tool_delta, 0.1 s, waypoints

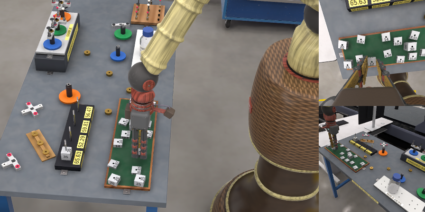R -8 1170 1122, -1 100 0, 15 1 99, 27. Camera 1231, 3 66 75, 100 -4 0

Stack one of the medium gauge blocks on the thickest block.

R597483463500499500491
